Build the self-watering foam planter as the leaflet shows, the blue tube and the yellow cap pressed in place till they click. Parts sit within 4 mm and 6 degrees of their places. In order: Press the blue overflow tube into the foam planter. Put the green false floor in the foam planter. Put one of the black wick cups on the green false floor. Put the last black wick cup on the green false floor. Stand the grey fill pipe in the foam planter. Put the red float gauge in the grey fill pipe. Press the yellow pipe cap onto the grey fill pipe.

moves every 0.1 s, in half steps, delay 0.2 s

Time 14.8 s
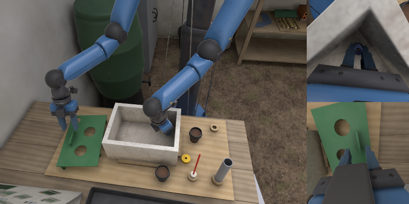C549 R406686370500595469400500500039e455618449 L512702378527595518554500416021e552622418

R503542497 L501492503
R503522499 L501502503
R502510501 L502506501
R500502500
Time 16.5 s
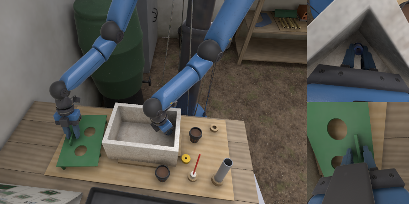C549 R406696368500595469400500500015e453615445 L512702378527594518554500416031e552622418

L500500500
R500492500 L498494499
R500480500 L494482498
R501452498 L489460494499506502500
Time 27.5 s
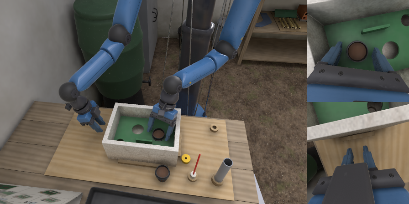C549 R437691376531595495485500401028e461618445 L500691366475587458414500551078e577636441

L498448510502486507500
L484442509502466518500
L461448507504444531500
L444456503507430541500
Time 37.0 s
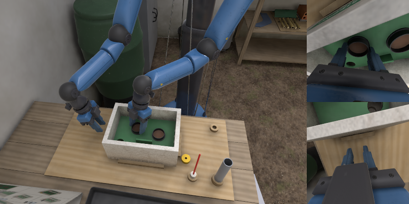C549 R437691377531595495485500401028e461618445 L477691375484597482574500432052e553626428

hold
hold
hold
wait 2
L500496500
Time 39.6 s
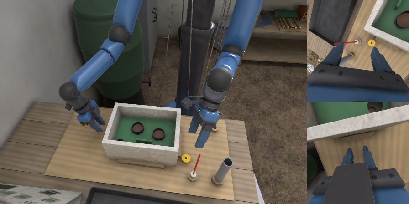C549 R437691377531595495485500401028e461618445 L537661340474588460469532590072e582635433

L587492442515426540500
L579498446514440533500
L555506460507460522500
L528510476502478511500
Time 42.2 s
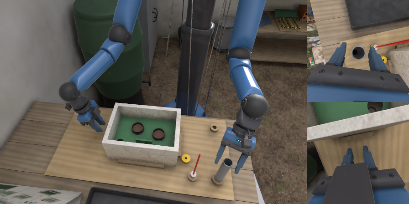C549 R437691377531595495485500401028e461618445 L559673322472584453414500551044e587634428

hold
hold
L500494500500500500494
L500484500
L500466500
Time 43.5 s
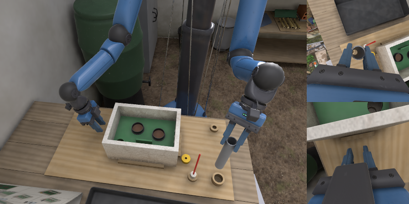C549 R437691377531595495485500401028e461618445 L551639329465584459424500565031e584631420

L409476588500532500500
L408482590501532503500
L409484588501532503500
L404484582500530500500
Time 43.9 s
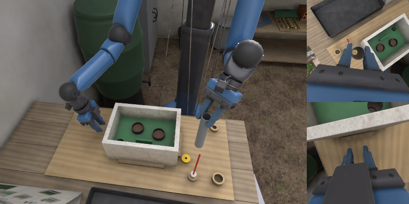C549 R437691377531595495485500401028e461618445 L531633347456584468441500581031e580632424

L400486577500528500500
L392490563502526501500
L384494545502524501500
L379496524500520500500
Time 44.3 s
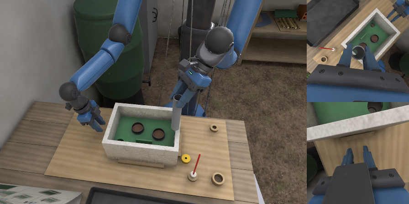C549 R437691377531595495485500401028e461618445 L512630361451584476457501590031e575632426

L377498504499514502500
L377502492501508503500
L378508484
L385518482
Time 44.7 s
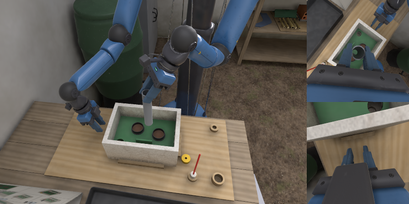C549 R437691377531595495485500401028e461618445 L486629365448584483469500595031e563628422

L398532482
L421554484
L453576489
L477576494
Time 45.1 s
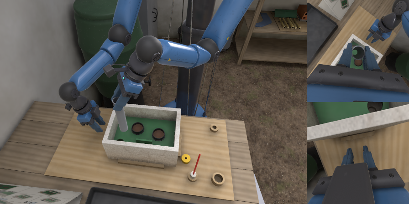C549 R437691377531595495485500401028e461618445 L460637360448584484470499595031e547618416

L493556495
L499532497
L501514498
hold
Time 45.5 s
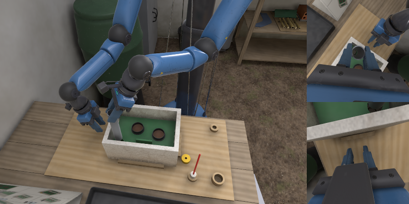C549 R437691377531595495485500401028e461618445 L457650359448584484470500595031e548619417

hold
hold
L503514497
L504528495
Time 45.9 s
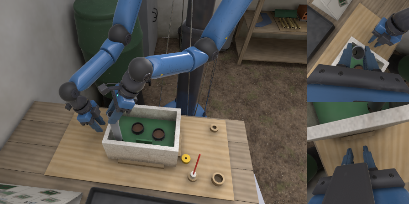C549 R437691377531595495485500401028e461618445 L457650359448584484470500595031e548619417

L503532497
L503528499
L502532501
L499540502
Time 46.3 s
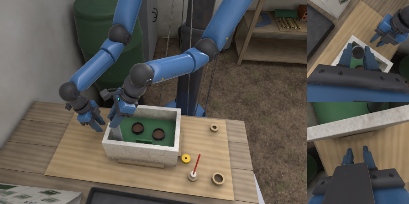C549 R437691377531595495485500401028e461618445 L457656358448584484470500595031e549620418

L499542502
L499540502
L500524500
hold
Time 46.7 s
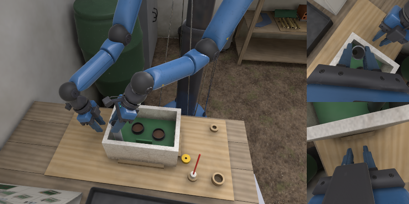C549 R437691377531595495485500401028e461618445 L457666358448584484470500595031e550620418

hold
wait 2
L499502502
L499506502
L500510500
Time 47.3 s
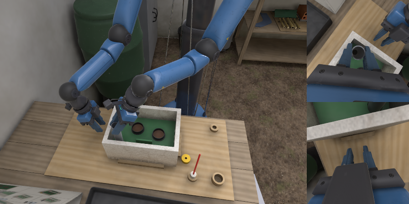C549 R437691377531595495485500401028e461618445 L457667358448584484470500595031e550620418

L500512500
L500514500
L500514500
hold
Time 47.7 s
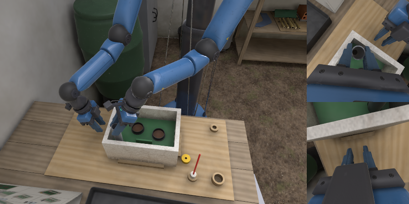C549 R437691377531595495485500401028e461618445 L457669358448584484470500595031e549620418

L502502501
hold
hold
L500502500501502498519
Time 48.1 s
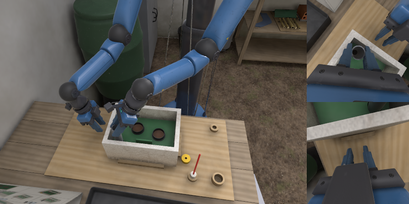C549 R437691377531595495485500401028e461618445 L457671358448584484470500595031e550620418

hold
L502502501500500500500
hold
hold
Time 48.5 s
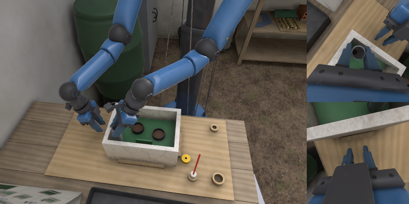C549 R437691377531595495485500401028e461618445 L457671358448584484471500596048e550620418

hold
L502492501
L504480501
L515466501
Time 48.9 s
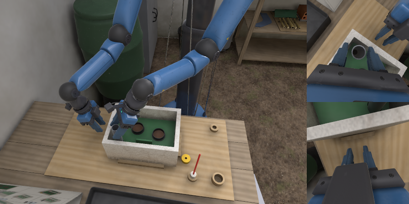C549 R437691377531595495485500401028e461618445 L457670358448584484471500596050e550621418

L526452499500498500500
L546452491501494498500
L569460480501490498500
L585470471501486498500
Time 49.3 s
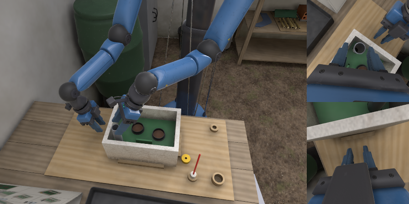C549 R437691377531595495485500401028e461618445 L461663358448584483469500595050e552622419

L591476465501482498500
L595480462501480498500
L595482460501480498500
L595482460501478498500
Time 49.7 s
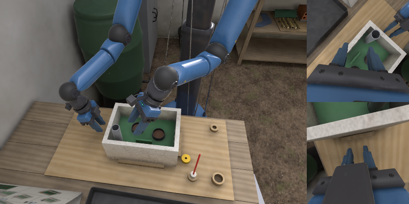C549 R437691377531595495485500401028e461618445 L483656351452585477457500590050e563628421

L597484461501478498500
L597484461498478499500
L595486460498478499500
L595486460500478500500
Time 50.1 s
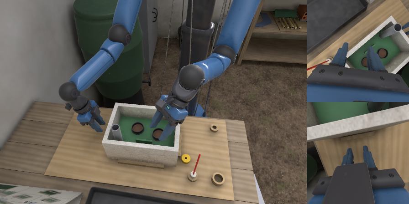C549 R437691377531595495485500401028e461618445 L505652342457585469442500582050e571630423

L595488460499480502500
L592492459497482501500
L586498461498486499500
L568504469500490500500
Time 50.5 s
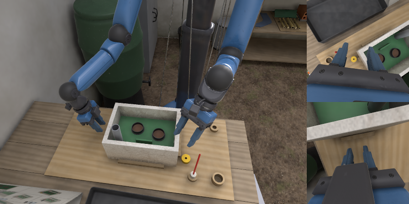C549 R437691377531595495485500401028e461618445 L526649334461584462431500572050e578632423

L540510478500494500500
L517512489
L506506496498498499500
hold
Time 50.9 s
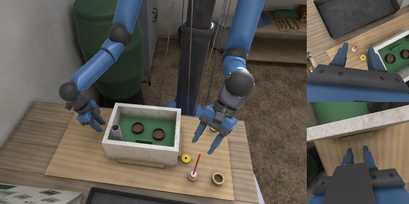C549 R437691377531595495485500401028e461618445 L536651329463584461427500569050e581632422

hold
L496514499500500500494
L494530494
L491542490
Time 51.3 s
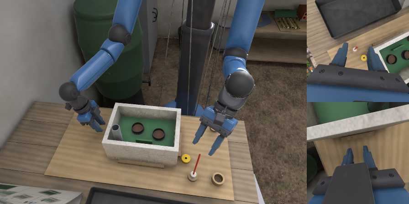C549 R437691377531595495485500401028e461618445 L536653328463584460427501568050e581632423

L489548490
L492538493
L495522496
L499510497
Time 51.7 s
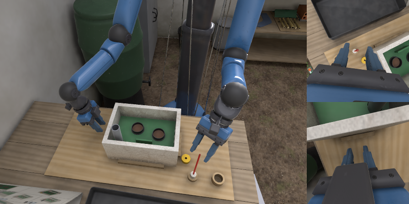C549 R437691377531595495485500401028e461618445 L534661327463584460427500568044e581632423

hold
hold
hold
L500498500500500500462
hold
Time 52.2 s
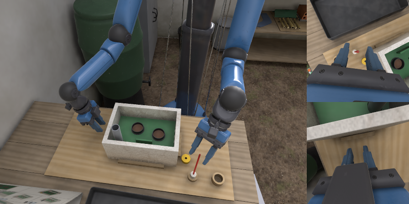C549 R437691377531595495485500401028e461618445 L534663326463584460427500568044e581632423

hold
hold
hold
hold
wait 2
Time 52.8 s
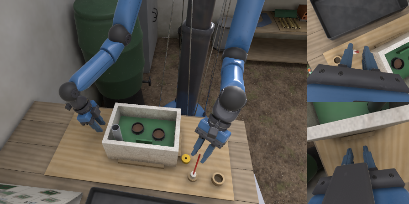C549 R437691377531595495485500401028e461618445 L534663326463584460427500568013e581632423

L499494502
L499484502500500500497
L500464500
L502440501500502500500
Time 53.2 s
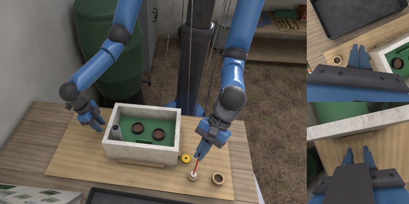C549 R437691377531595495485500401028e461618445 L534662326463584460427500568005e580632423

L499418502500506500507
L497406503502510501500
L485400505502512501500
L467406514500514500500
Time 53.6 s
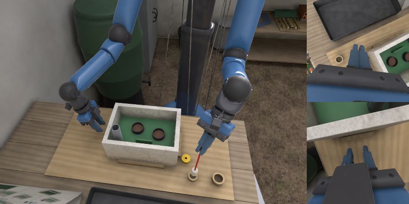C549 R437691377531595495485500401028e461618445 L533648326462584461429500570005e579630417

L446422525500514500500
L426440535500516500500
L413456541500516500500
L408468541500518500500
